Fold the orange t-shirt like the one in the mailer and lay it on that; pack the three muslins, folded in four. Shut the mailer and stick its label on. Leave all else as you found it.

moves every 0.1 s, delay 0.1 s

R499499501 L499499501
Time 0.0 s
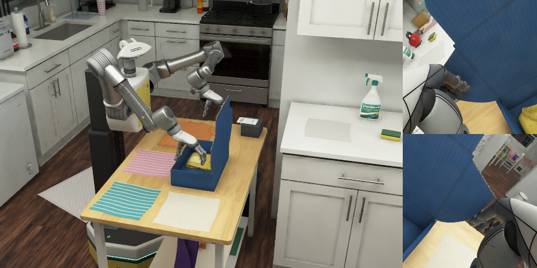C527 R485762697500600500598500480104t509490633i525612635m507613635r489613631e392657718 L516759803500600500402500520104t509510633i525388635m507387635r489387631e515696891

B497501500
B489504500
B479507500
B469511500
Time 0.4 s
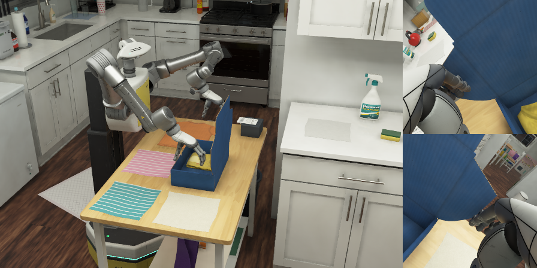C527 R482762699499600501598501480104t509490633i525612635m507613635r489613631e388657720 L513759805499600500402499520104t509510633i525388635m507387635r489387631e510696894

B459515500
B450518499
B444520499
B440521500
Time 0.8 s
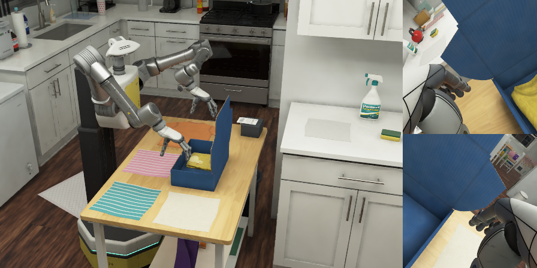C527 R463762711500600500598500480104t509490633i525612635m507613635r489613631e370657732 L494759816500600500402500520104t509510633i525388635m506387635r489387631e492696905

B437522500
B436522500
B437522499
B440521499
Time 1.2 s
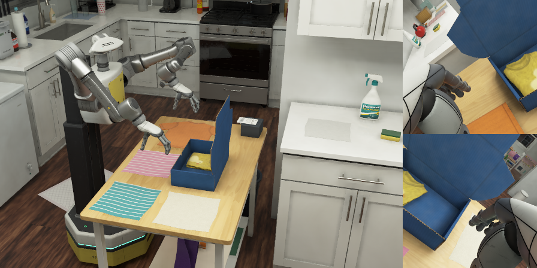C527 R438762725500600500598500480104t509490633i525612635m507613635r489613631e346657746 L469759831500600500402500520104t509510633i525388635m507387635r489387631e468696919

B445520500
B452517500
B460514500
B469511500
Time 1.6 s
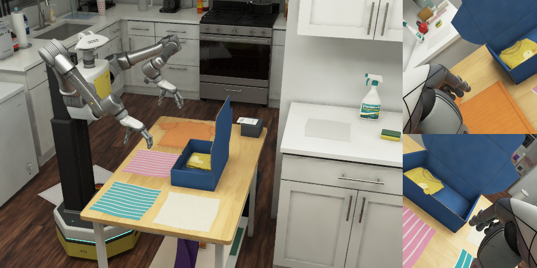C527 R419761737500600500598500479104t509490633i525612635m507613635r489613631e327658757 L450758842500600500402500521104t509510633i525388635m506387635r489387631e449697930

B479508500
B490504500
hold
hold
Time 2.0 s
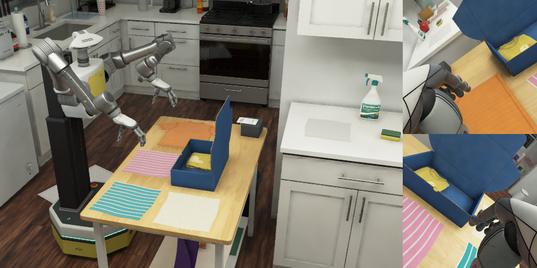C527 R415762740500600500598500479104t509490633i525612635m507613635r489613631e322658760 L446759845500600500402500520104t509510633i525388635m506387635r489387631e444697934

R499499501
hold
hold
hold
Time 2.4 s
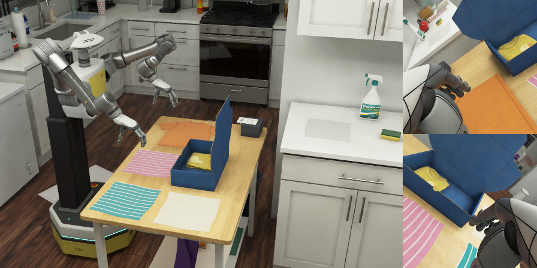C527 R414762740500600500598500479104t509490633i525612635m507613635r489613631e322657761 L446758845500600500402500520104t509510633i525388635m506387635r489387631e444696934

hold
hold
R499496501e502497499 L499496501e500498500
R498489502e502491499 L498489502e500491500
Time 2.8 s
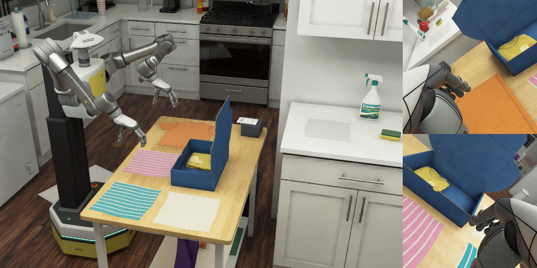C527 R415761739500600500598500480104t509490633i525612635m507613635r489613631e322657761 L446758845500600500402500520104t509510633i525388635m507387635r489387631e444696934

R498481502e502484499 L499481502e500484500
R499475501e504478502 L499476501e500480500
R499472501e503476504 L499473501e500478500
R499474501e502477502 L499474501e500478500
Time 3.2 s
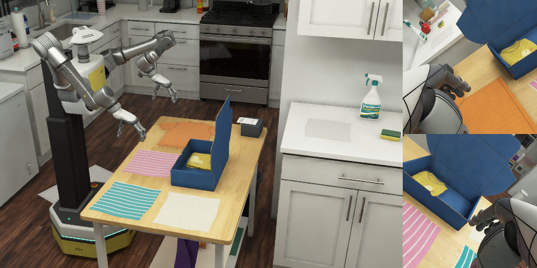C527 R415750740500600500598500479104t509490633i525612635m507613635r489613631e322648762 L446747845500600500402500520104t509510633i525388635m507387635r489387631e444687934

R499477502e503479499 L500478501e500479500
R499478501e503479499 L499479501e500480500
R499478501e502479499 L499478502e500480500
R499477501e502479499 L499477502e500479500
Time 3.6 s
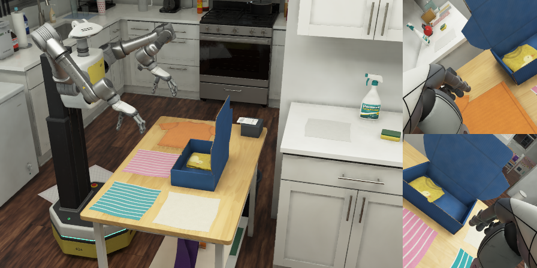C527 R415743740500600500598500479104t509490633i525612635m507613635r489613631e322639762 L446739845500600500402500520104t509510633i525388635m507387635r489387631e444678934

R499477501e502479499 L499478502e500480499
R499479501e504479499 L499480501e501481499
R499485502e503484493 L499485501e502484498
R499493502
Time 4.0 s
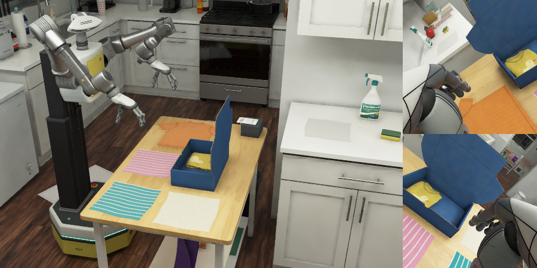C527 R415734740500600500598500479104t509490633i525612635m507613635r489613631e322630761 L446731845500600500402500520104t509510633i525388635m506387635r489387631e444669934

L499498501
hold
hold
L499498502
